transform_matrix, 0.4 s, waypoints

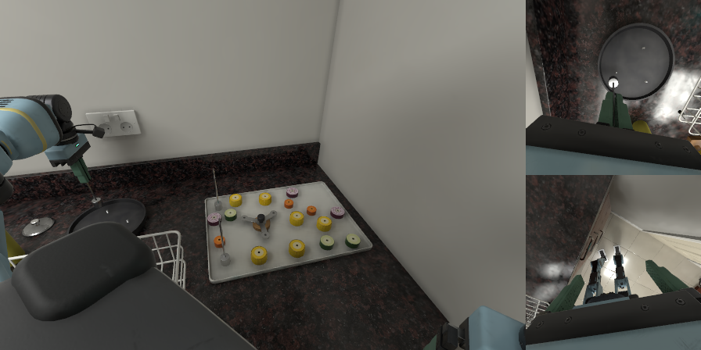R 278 -111 200, 0 0 -100, 0 -100 0, 110. L 248 818 153, 0 0 -100, -73 -69 0, 4. Base. Head 35 34. Camera 80 51 552, 68 47 -56, 57 -82 0
right matrix: 1.000 0.000 0.000 0.278 0.000 -1.000 0.000 -0.111 0.000 0.000 -1.000 0.200; gripper: 0.110
left matrix: 0.686 -0.727 0.004 0.248 -0.727 -0.686 -0.005 0.818 0.006 0.000 -1.000 0.153; gripper: 0.004
base: 0.000 0.000 0.000
head: 0.609 0.595

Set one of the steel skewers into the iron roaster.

left matrix: 0.688 -0.725 0.004 0.250 -0.725 -0.688 -0.005 0.815 0.006 0.000 -1.000 0.151; gripper: 0.000
head: 0.608 0.595
